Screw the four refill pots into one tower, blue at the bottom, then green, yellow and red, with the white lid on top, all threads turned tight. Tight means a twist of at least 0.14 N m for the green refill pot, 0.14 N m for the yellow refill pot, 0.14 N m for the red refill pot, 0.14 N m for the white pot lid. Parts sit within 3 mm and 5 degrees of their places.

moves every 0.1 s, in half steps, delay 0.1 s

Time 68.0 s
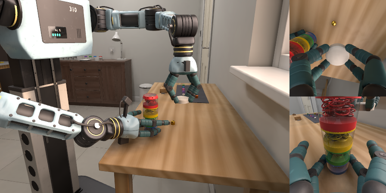C516 R503567396572519567568500427112t519434631i519566631m481530637r481470637e403517335 L526542399501600499596499529030t519522630i519476631m481476631r481523631e511475474

L382432487500384502500
L380454487500386502500
L397486491500402502500
L428512494500422502500
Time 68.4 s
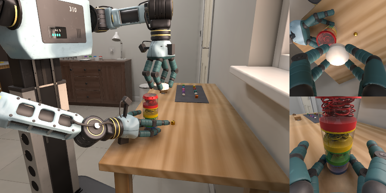C516 R503567396572519567568500427112t519434631i519566631m481530637r481470637e403517335 L508533397502600499561500579030t519522630i519476631m481476631r481523631e511469473

L459522499499452504500
hold
L493506503500492502500
Lt499490497i500518494m500518494r500483494
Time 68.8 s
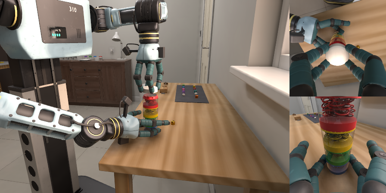C516 R504567396572519567568500427112t519434631i519566631m481530637r481470637e403517335 L503536396500600499543500590030t519522630i519476631m481476631r481523631e511471472

hold
hold
L502506500
L502512498502500502500
L502518500
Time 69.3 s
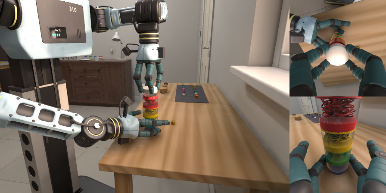C516 R503567396572519567568500427112t519434631i519566631m481530637r481470637e403517335 L503537396500600500543500590031t519522630i519476631m481476631r481523631e510471472

L500516500
L500514502
L500508502500504498500
L500504502498522498500
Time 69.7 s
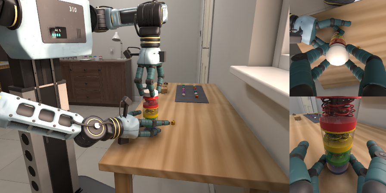C516 R504567396572519567568500427112t519434631i519566631m481530637r481470637e403517335 L504539396499600500543500590031t519522630i519476631m481476631r481523631e510472471

L498502502498548500500
L498502502500586500500
L500502502500618500500t500489497i501520494m501519494r501482494
L500502502500638500500t500487496i501522492m501522492r501479492
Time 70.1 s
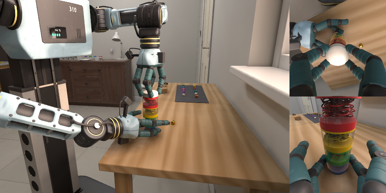C516 R503567396572519567568500427112t519434631i519566631m481530637r481470637e403517335 L504540396500600500567500574031t519522630i519476631m481476631r481523631e510473472

L500502502500648500500t499485495i501525491m501524491r501477491
L500502502500650500500i501526490m501525490r501475490e499500496
L500502502500650500500t499485495
L498502502500650500500
